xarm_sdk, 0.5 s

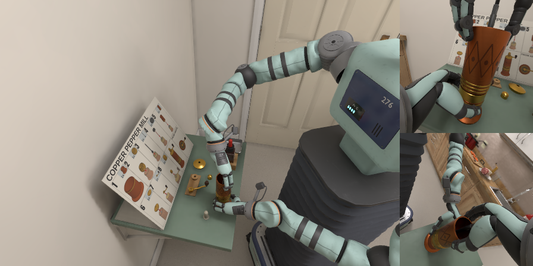R 446 -43 1007, 0 -1 -100, -5 100 -1, 48, tips 12 9 105, 20 69 105, 5 69 105. L 445 -38 889, 14 -81 -58, -99 -17 0, 47, tips 13 -10 104, 20 -69 105, 4 -69 105. Base. Camera 595 397 1686, -12 -70 -70, -98 20 -3
right.set_servo_cartesian([446.5, -43.3, 1006.7, -179.2, -0.2, -177.3])
right.set_gripper_position(504)
right.move_thumb(12.0, 8.6, 104.6)
right.move_index(20.2, 69.0, 105.1)
right.move_middle(5.4, 69.1, 105.3)
left.set_servo_cartesian([445.5, -38.3, 888.8, -179.7, -54.8, -80.5])
left.set_gripper_position(491)
left.move_thumb(12.8, -10.2, 104.3)
left.move_index(20.2, -69.3, 105.2)
left.move_middle(4.3, -69.4, 105.4)
base.move(0.0, 0.0, 0.0)

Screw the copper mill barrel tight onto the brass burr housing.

right.set_servo_cartesian([444.6, -43.6, 1006.2, -179.6, 0.2, -234.0])
right.set_gripper_position(350)
right.move_thumb(13.9, 20.7, 103.6)
right.move_index(19.3, 61.6, 105.3)
right.move_middle(5.3, 62.7, 104.3)
left.set_servo_cartesian([445.6, -38.2, 888.8, -179.9, -54.8, -80.3])
left.set_gripper_position(335)
left.move_thumb(16.5, -47.3, 92.4)
left.move_index(18.4, -49.8, 101.6)
left.move_middle(4.0, -50.4, 100.4)
base.move(-0.1, 0.0, 0.0)
